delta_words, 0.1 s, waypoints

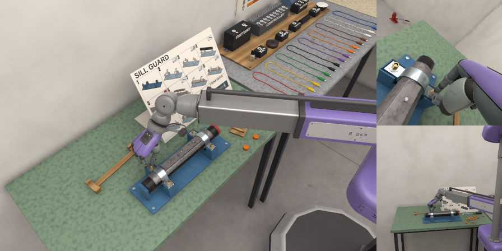R -149 851 575, 0 100 1, -74 0 -68, 0, tips 18 42 120, 16 57 121, 7 32 70, -8 29 64, -17 31 56. Base. Camera 929, -2 75 66, 100 2 0

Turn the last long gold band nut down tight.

R right 1 near 3 tipaway 0 open 1t501500500i500501500m500500501r501500500l501500500 B500500500
